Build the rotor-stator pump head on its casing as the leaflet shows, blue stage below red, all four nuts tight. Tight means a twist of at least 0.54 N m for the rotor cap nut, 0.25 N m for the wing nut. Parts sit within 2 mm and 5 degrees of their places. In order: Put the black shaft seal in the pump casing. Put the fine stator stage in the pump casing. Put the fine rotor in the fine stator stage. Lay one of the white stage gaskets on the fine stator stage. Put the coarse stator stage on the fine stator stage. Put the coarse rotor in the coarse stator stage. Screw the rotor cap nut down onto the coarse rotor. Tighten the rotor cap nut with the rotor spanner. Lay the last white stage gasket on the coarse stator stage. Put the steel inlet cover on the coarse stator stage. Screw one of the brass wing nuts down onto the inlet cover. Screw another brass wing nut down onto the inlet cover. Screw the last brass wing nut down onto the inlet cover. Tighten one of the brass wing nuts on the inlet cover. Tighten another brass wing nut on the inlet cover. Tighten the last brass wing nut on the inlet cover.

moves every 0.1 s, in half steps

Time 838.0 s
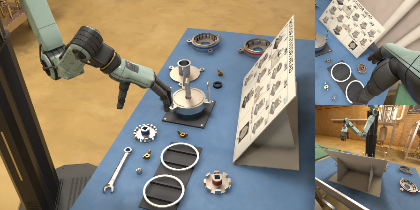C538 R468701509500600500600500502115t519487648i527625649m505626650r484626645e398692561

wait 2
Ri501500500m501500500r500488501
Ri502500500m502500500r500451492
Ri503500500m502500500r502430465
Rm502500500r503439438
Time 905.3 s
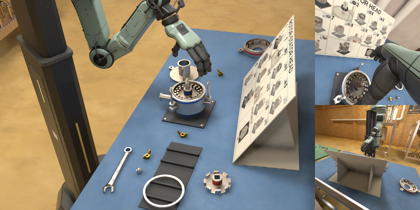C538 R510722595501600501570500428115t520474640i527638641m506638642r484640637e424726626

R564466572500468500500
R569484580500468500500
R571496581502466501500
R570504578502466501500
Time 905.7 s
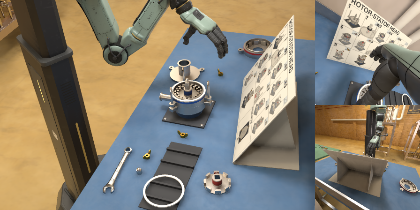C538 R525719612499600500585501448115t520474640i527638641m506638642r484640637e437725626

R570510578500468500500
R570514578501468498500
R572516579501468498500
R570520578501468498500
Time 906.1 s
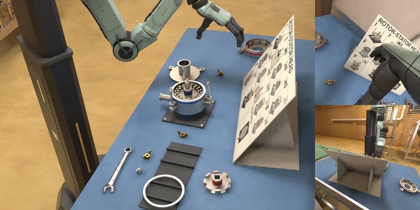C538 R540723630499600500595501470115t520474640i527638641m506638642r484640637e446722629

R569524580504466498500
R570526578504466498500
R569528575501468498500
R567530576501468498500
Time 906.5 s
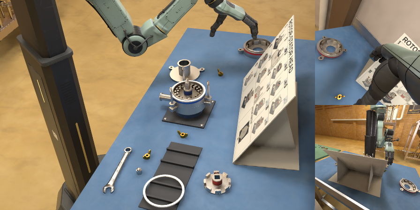C538 R555728647498600500600502495115t520474640i527638641m506638642r484640637e454719633

R567534576502468497500
R567536576502468497500
R567538576502468497500
R566540573502468497500
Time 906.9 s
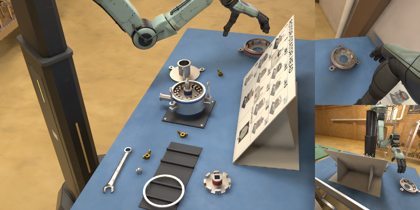C538 R570736663498600500598502520115t520474640i527638641m506638642r484640637e464714637

R565544571502468497500
R562548571501468498500
R557552566501470498500
R551554555502472497500
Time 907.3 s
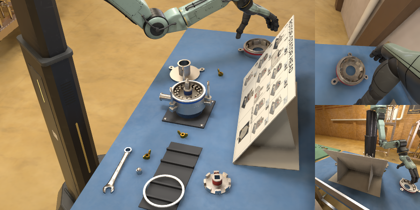C538 R583747678498600499590502543115t520474640i527638641m506638642r484640637e476706641

R541554545502476497500
R526550531502480497500
R513540517502486497500
R506522506502494497500
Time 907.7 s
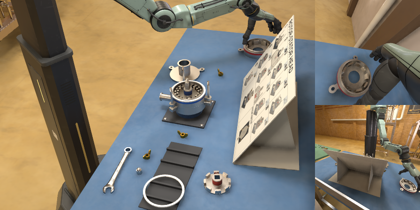C538 R589757684499600499584501555115t520474640i527638641m506638642r484640637e483700644

hold
hold
R498512508502500497500
R497526517503500495500t500497497i500504497m500504497r500503497
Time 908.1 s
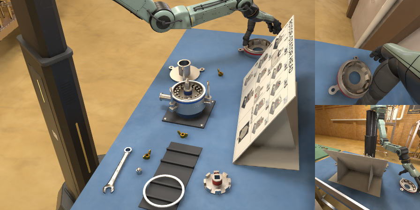C538 R589759686501600500584499555115t520474640i527638641m506638642r484640637e482701644

R496540519503500495500
R497548517504500493500r500503498
R497554510
R499550502
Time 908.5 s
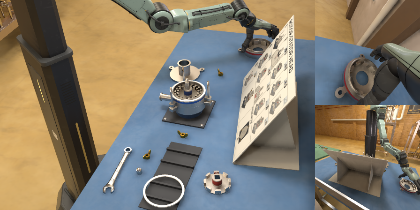C538 R588770689504600502583495555115t519472638i527642638m506642639r484643635e481702644

R500538500
R500526500
R500514500t501499500
hold
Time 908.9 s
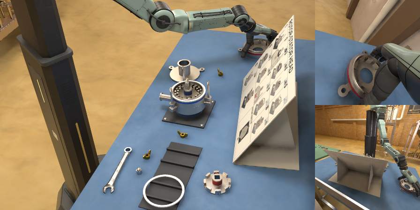C538 R588775689505600502583495555115t519470637i527642638m506642639r484643635e482701645

hold
Rt500502501i500498501m500498501r500498501
Rt500505503i500494504m500495504r500495504
Rr500495504
Ri500495503m500495503r500495504
Ri500496503m500494503r500494504
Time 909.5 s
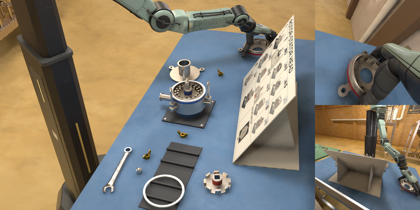C538 R588775689505600503583495555115t519475640i527636642m506637643r484638639e482701645

Rt500501501i500496503m500495503r500494504
Rt500502502i500496503m500496503r500494503
Rt500503502i500500499m500496503r500494503
Rt500504502i500500499m500495503r500494503
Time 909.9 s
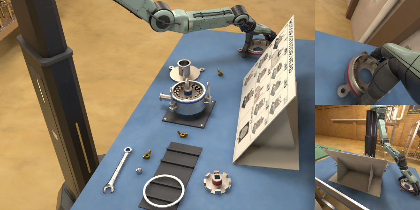C538 R588774689505600503583495555115t519477642i527634644m506632647r484630643e482701645

Rt500505503m500495503
Rt500506503i500501500m499500500r500495501
Rt500506503i500501500m500500499r500495500
Rt500507502i500498501m500495501r500501500
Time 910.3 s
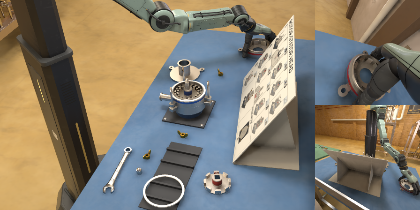C538 R588774689504600502583495555115t519480644i527636643m505631647r484624645e482701645

Rt500521504i500489503m500489502
Rt501535505i499482505m500484502
Rt501538505i499481505m500483502r500497501
Rr500494501
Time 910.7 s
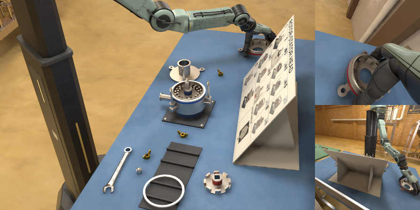C538 R588774689504600502583496555115t519486645i527631644m505629648r484625646e482701645

Rr500495501
Rm501483502r500501500
Rr500503499
Rr500501500
Rr500498500
hold
R502504501504502498500t500533503i499481505m500480502
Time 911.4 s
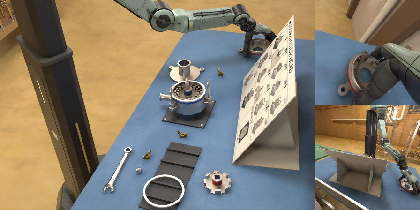C538 R588774688503600502583496555115t520487647i528633644m505631648r484625645e482701645

Rr500500501
R502504504502502497500
Rt500532503i499480505m501479502r500498501
Rt500531503r500495501
hold
R502502504
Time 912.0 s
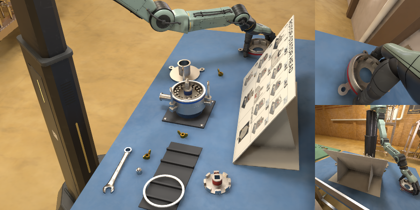C538 R588774688503600502584496555115t519488647i528633644m505631648r484625646e482701645

R502498504
R503496502
R503492502
R502490504
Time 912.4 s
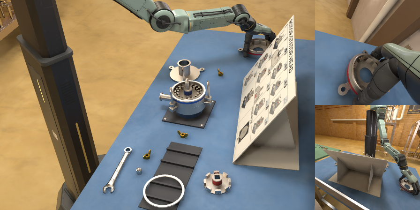C538 R588774688503600502584496555115t520488647i528633644m505631648r483625646e482701645

R502486504
R502480504
R502474501t498531503
R503464499502502497500
